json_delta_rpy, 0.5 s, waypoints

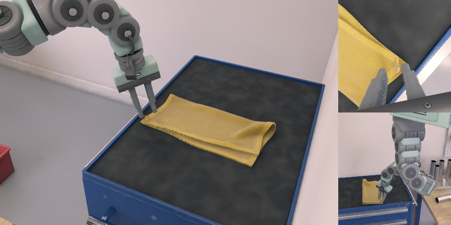R 407 -98 1004, 22 5 -97, -96 -18 -23, 27. Camera 336 -884 1555, 14 80 -58, 99 -15 2

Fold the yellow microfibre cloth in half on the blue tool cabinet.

{"arm": {"position": {"x": 31.0, "y": -19.1, "z": 33.9}, "rotation": {"roll": -1.4, "pitch": 5.9, "yaw": 7.7}, "grip": 0.34}}
